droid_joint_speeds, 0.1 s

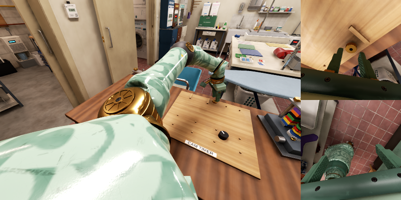R joints 115 60 -95 114 -118 116 -165, 444 -281 175, 0 0 -100, 0 -100 0, 110. L joints -60 123 32 53 -62 61 134, 568 594 51, 29 -4 -96, 13 99 0, 36. Torso joints 288. Base. Head 83 38. Camera 96 85 476, 9 78 -62, 99 -12 0

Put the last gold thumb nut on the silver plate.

[0.00, 0.01, 0.00, 0.01, 0.00, 0.00, 0.00, 0.00, -0.18, 0.01, 0.05, -0.04, 0.11, -0.14, -0.02, 0.67, 0.000, 0.000, 0.000, 0.00, 0.00, 0.00]
